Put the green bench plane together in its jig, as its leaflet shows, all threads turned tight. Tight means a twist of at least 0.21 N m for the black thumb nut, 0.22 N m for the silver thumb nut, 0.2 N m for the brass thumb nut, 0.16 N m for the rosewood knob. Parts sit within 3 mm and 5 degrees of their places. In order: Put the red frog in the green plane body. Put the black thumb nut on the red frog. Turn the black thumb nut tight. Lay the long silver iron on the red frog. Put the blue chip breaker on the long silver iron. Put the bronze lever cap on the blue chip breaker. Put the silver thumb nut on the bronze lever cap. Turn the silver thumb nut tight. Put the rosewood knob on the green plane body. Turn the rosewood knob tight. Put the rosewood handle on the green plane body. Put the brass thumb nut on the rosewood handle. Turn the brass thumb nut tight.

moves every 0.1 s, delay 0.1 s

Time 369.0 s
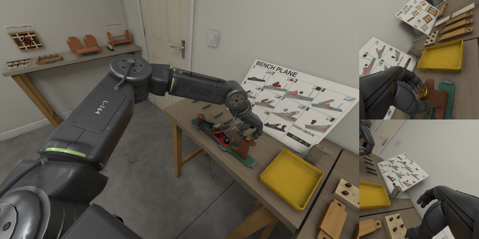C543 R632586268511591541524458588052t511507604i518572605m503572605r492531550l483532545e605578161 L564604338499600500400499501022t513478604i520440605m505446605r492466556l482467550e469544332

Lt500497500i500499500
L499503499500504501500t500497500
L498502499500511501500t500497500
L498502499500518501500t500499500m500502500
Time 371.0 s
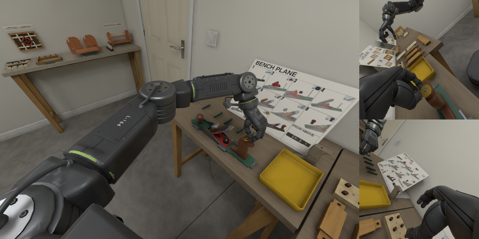C543 R632586267511591541524458587052t511507604i518572605m503572605r492531550l483532545e604578161 L565604338499600500436500576000t510458599i519447604m503454603r492465547l482465543e484558328

hold
Lt506484491r499499500
hold
Li499513496m501511495
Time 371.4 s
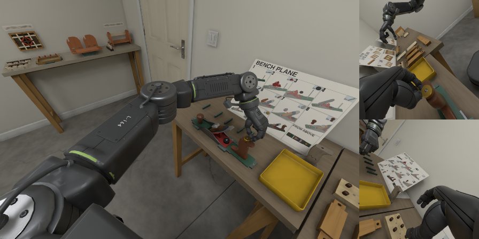C543 R632586267511591541524458588052t511507604i518572605m503572605r492531550l483532545e604578160 L565604337499600499436500577000t513454598i518448604m503456602r491464547l482465542e485558328

L498499499500500500500t503490494
L498499499i499514495
Lm501505498
Lt503489494
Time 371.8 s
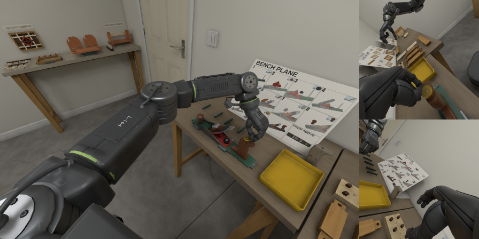C543 R632586267511591541524458587052t511507604i518572605m503572605r492531550l483532545e604578160 L566604337500600499436501577000t513451597i519448605m504462600r491464547l482465542e485558327

Li498514495m500505498
Lt501489493i498514495
Lt501488492m499502499
Lt501491494i499512496m499500499l500500501
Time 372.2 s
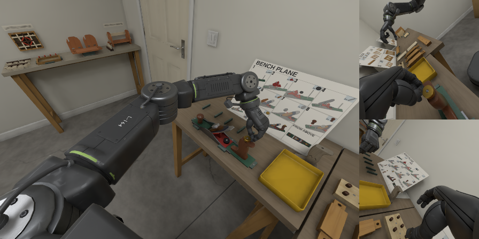C543 R632586267511591541524458587052t511507604i518572605m503572605r492531550l483532545e604578160 L566604337500600499436501577000t514452598i520449605m504464599r491464547l482465542e485558327

Lt500505501i500504499m500490503r500500502l501502502
Lt500525507i500494501m500481505r501503504l501502505
Lt500533508i501490501m500478505r501502507l501502506
Lt500537508i500490501m500481504
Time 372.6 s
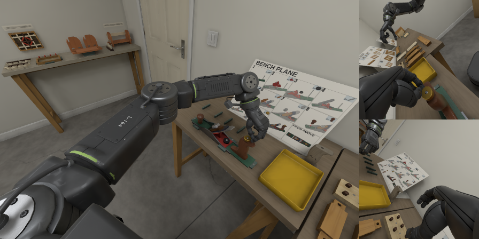C543 R632586267511591541524458587052t511507604i518572605m503572605r492531550l483532545e604578161 L566603337500600498436501577000t512456597i521442606m504445604r492466553l482467548e485558328

Lt500540507i500495500m501489501l500500503
Lt502542506m501496501r500500502
Lt503545505
Lt506546504
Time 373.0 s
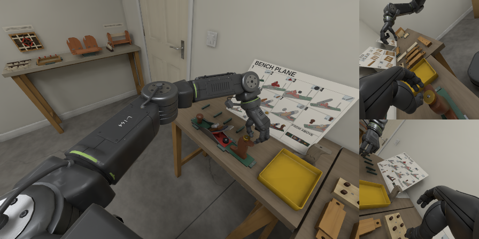C543 R631586268511591541524458587052t511507604i518572605m503572605r492531550l483532545e604578161 L565603337499600499436500577036t511487604i520439606m505438605r492466555l482467550e485558328

Lt504512500m501501500
Lt499486501i500501500
Lt498479501
Lt499484500
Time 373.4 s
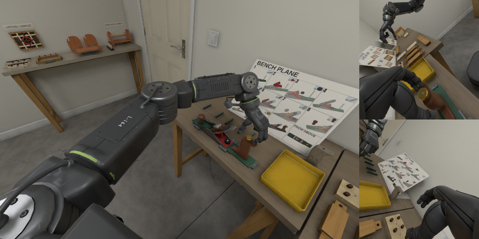C543 R632586267511591541524458587052t511507604i518572605m503572605r492531550l483532545e605578160 L566604337499600499436500577038t513490605i520439606m505439605r492466555l482467550e486558328

hold
Lt500497500
hold
hold
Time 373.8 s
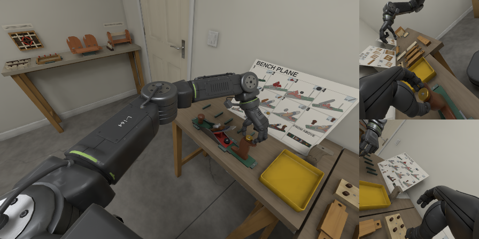C543 R632586267511591541524458588052t511507604i518572605m503572605r492531550l483532545e605578160 L566604337499600499436500577031t513483605i520440606m506439605r492466555l482467550e486558327

hold
hold
hold
L495502501502490501500t500499500m500501500
L493504502502479501500
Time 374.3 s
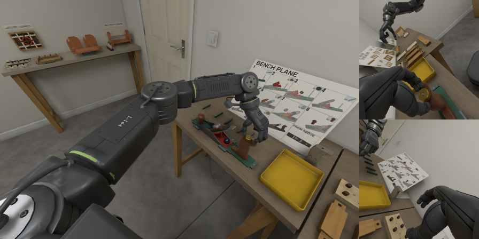C543 R632586267511591541524458587052t511507604i518572605m503572605r492531550l483532545e605578160 L566604337499600499435500576031t513483605i520440606m506439605r492466555l482467550e485558328

L493504503502463501500
L495503502501451500500e461483512
L497503501501442499500i499501499e464469508
L498503500501439499500i498501499
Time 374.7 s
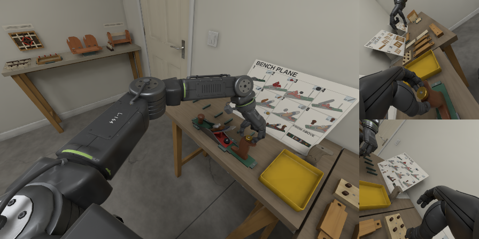C543 R632586267511591541524458587052t511507604i518572605m503572605r492531550l483532545e605578161 L565604338497600501410497542030t513482605i521439606m506440605r492466555l482467550e473553332

L498503500501439499500i498501500
L498502499501439499500
L498502499501439499500i499499501e519452483
L499500499501439498500
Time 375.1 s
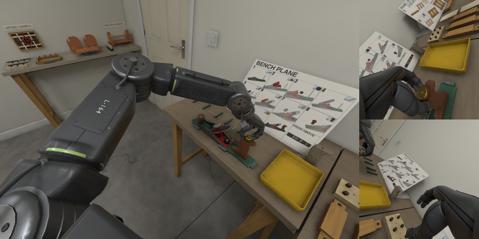C543 R632586267511591541524458587052t511507604i518572605m503572605r492531550l483532545e605578160 L564605338497600500404497473029t513482605i519440605m506440605r492466555l482467550e472536329

L499498500502439498500i501500500e529487487
L499498500503442499500e529508493
L499498500503458499500
L499499500502476499500
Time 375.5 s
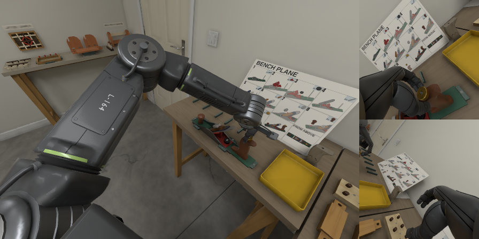C543 R632585267511591541524458587052t511507604i518572605m503572605r492531550l483532545e605578160 L564605338498600499442498419029t513482605i520441605m506440605r492466555l482467550e481534326

L499499500501491500500
hold
hold
hold
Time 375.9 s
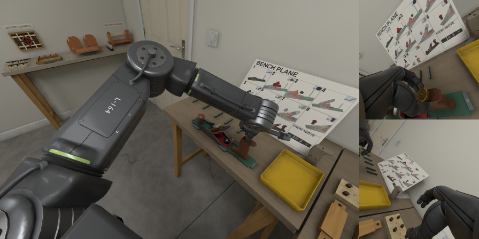C543 R632586267511591541524458587052t511507604i518572605m503572605r492531550l483532545e605578160 L564605338498600500453499412029t513482605i520441605m506440605r492466555l482467550e482535325

L500497498500501499500t499495500i500505500m500505500
L500495496
L500495496t500494500i500505500m500505500
L500496497500501499500t501500500i500505500m500501500
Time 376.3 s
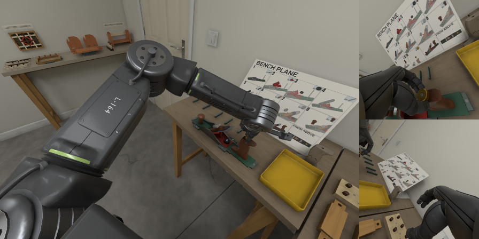C543 R632586267511591541524458587052t511507604i518572605m503572605r492531550l483532545e605578160 L565604337499600500452500412022t512479605i520445605m506444605r492466555l482467550e482534325

Lt501495499i500502499m500502499
L499499499500502500500t501486496i499507498m499506498r499500498l500500499
Lt502477492i498510496m499510496l500500498
L498499500500502500500r500500497
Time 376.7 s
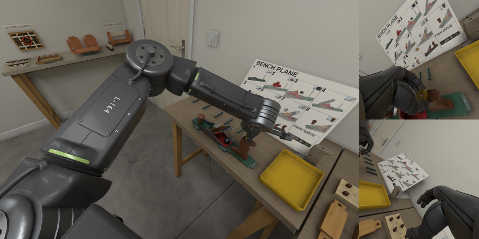C543 R632586267511591541524458587052t511507604i518572605m503572605r492531550l483532545e605578160 L565604337499600500451500413018t512476604i520446605m505446605r491466554l482467549e482534326

Lt502482494i498509497m500508497l501500498
L499499500500503499500r500500498l501500498
L499499500500508500500r500500498
L498499500500514500500r500500498l500500498
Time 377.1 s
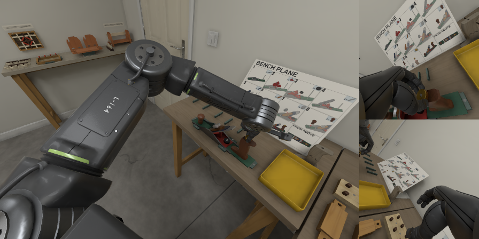C543 R632586267511591541524458587052t511507604i518572605m503572605r492531550l483532545e605578160 L565604337499600500448500415017t512476604i520446605m505446605r492466551l483467547e481535326

L498499500500518500500
L498499500500519500500r500500498l500500498
L499499500500514499500t500480493i499510497m500508497r500500498
Lt498479493i499511497r500499498l500499498
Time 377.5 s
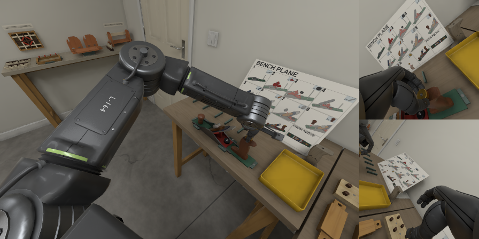C543 R632586267511591541524458588052t511507604i518572605m503572605r492531550l483532545e605578160 L565604337499600500432500427017t515476604i520446605m505447605r492467549l482467545e477536328

L499499499t498477491i499512496m500509496
L499499499500501500500t497475490i498513495
Lr500499499l500499499
Li498513496
hold
L499499500500504500500
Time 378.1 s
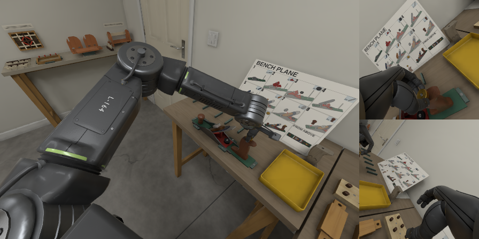C543 R632586267511591541524458587052t511507604i518572605m503572605r492531550l483532545e605578160 L565604337500600500430500428016t515476604i520446605m505447605r492465547l482465543e476536328

L499499500500509500500t496476491r499499500
L499499500500511500500
hold
hold
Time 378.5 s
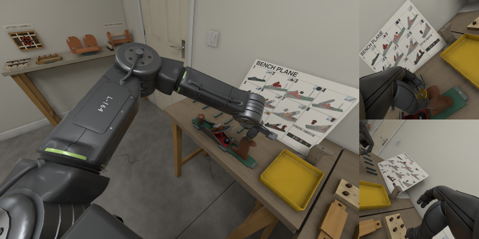C543 R632586267511591541524458587052t511507604i518572605m503572605r492531550l483532545e605578160 L565604337499600500424500435016t516476604i520446605m505448604r491464547l482465543e475537328

Lt494476490
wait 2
L499499499500507500500e498499500
L499499499500512500500t493476490
L499499499500512499500
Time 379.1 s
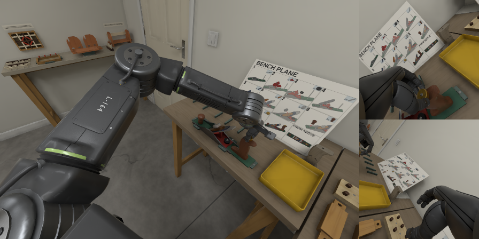C543 R632585267511591541524458587052t511507604i518572605m503572605r492531550l483532545e605578160 L565604337499600500420500440016t515476604i520446605m504448604r491464547l482465543e474536329

hold
Lt492476490
L499499499500501500500
hold
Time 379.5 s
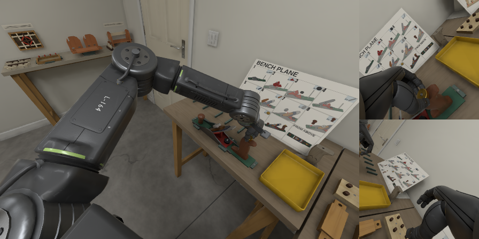C543 R632585267511591541524458587052t511507604i518572605m503572605r492531550l483532545e605578160 L565603337500600500417500444017t515476604i520446606m504448605r491464547l482465543e473537329

Lt491476490
Lt495488496i499507498m500504498
Lt501500500i500500501m500501500
Lt500501500i500499500m500499500
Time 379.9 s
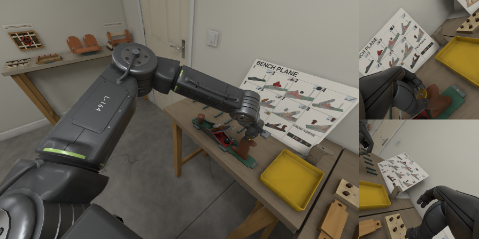C543 R632585267511591541524458587052t511507604i518572605m503572605r492531550l483532545e605578160 L565603337500600500417500444018t515477604i520445606m504447605r491464547l482465543e473537329

Lt500501500i500499500m500498500
L499499499t499501500i500498499m500498500
Lt499502500i500497500m500498500
Lt498505500i500495500m501494500r500500501l500501503
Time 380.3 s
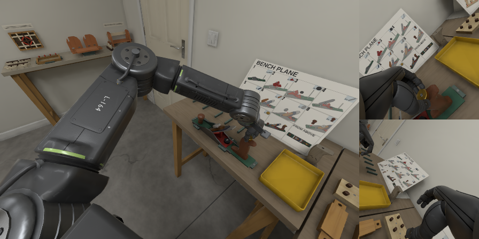C543 R632585267511591541524458587052t511507604i518572605m503572605r492531550l483532545e605578160 L565603337500600500417500445023t515479605i520443606m504444605r491464547l482465543e473537329

Lt498504500m501495500r500502505
Lt498502500r500501504l501502505
hold
Lr500500502l500500502
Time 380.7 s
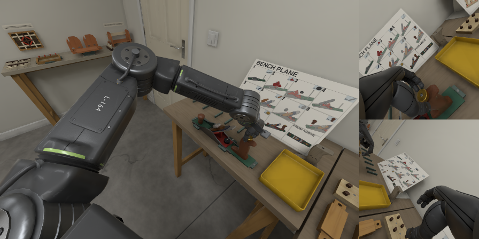C543 R632585267511591541524458587052t511507604i518572605m503572605r492531550l483532545e605578160 L565603337500600500417500445031t513482605i520439606m505439605r491465552l482467547e473537329

Ll500500501
Lr500500502l500500501
Ll500500501
Lr500500502l500500501
hold
L498498500t500502500i500498499m500498500l501500501
L496487499501500499500t500508500i500492499m500492500
L491475498502500498500t500513500i500487500m500487500
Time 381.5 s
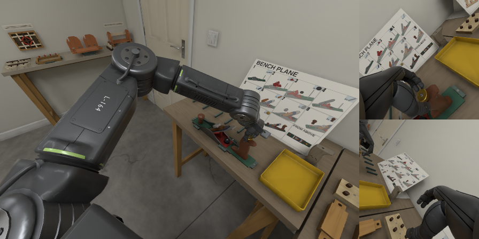C543 R632585267511591541524458587052t511507604i518572605m503572605r492531550l483532545e605578160 L565603337500600500417500445033t513483605i520438605m505438605r491466555l482467550e472536329

L477462495506499493500t500512500i500488500m500488500
L461457494510497489500e452476499
L446460491512497486500
L437468490511496486500
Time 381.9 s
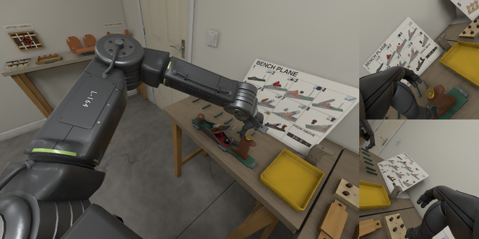C543 R632586267511591541524458587052t511507604i518572605m503572605r492531550l483532545e605578160 L557591336508599508418511444059t513496605i520425605m505425605r491466555l482467550e458529329

L432477489507496491500
L432484490503496496500e430500489
L436490491498496502500e438499485
L442494492495497506500r500501500e447499483
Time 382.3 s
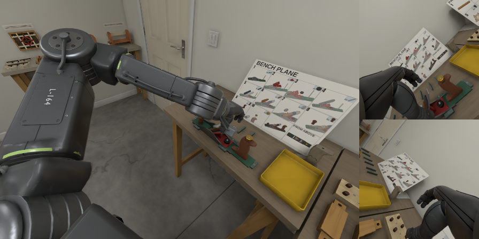C543 R632586267511591541524458587052t511507604i518572605m503572605r492531550l483532545e605578160 L536583333518597517423525442060t513497605i520424605m505425605r491466555l482467550e435529326

L453497493494497506500e459501485
L463499495495498505500
L477500497
L488500498498499502500
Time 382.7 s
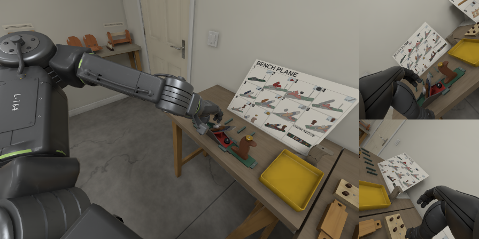C543 R632586267511591541524458587052t511507604i518572605m503572605r492531550l483532545e605578160 L521583330512598512423517438060t513497605i520424605m505425605r491466555l482467550e422531321

hold
hold
L499499499500500501500
hold
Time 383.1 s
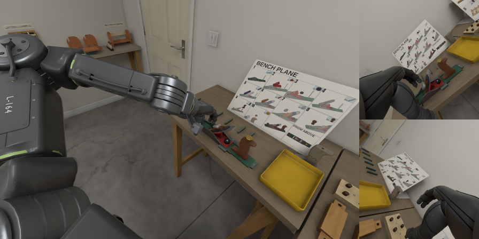C543 R632586267511591541524458588052t511507604i518572605m503572605r492531550l483532545e605578160 L519583330511599511424516437060t513497605i520424605m505425605r491467555l482467550e422530321

hold
L499500500
hold
hold
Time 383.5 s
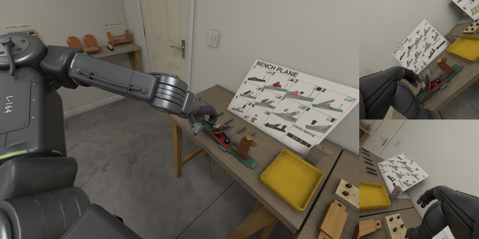C543 R632586267511591541524458587052t511507604i518572605m503572605r492531550l483532545e605578160 L519583330510599511423515437060t513497605i520424605m505425605r491467555l482467550e422530321

hold
hold
hold
hold
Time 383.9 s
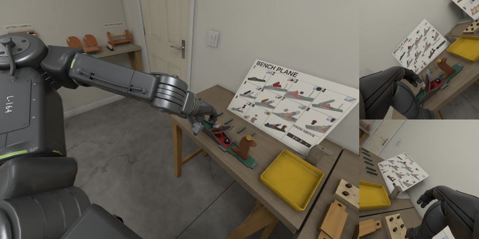C543 R632586267511591541524458587052t511507604i518572605m503572605r492531550l483532545e605578160 L519583330510599511423515437060t513497605i520424605m505425605r491467555l482467550e422530321

hold
hold
hold
hold
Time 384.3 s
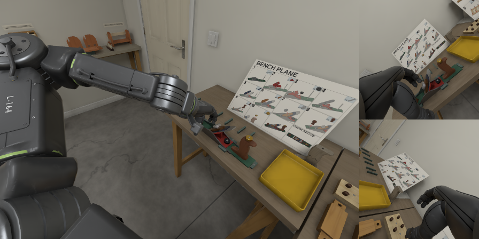C543 R632586267511591541524458587052t511507604i518572605m503572605r492531550l483532545e605578160 L519583330510599511423515437060t513497605i520424605m505425605r491467555l482467550e422530321

done
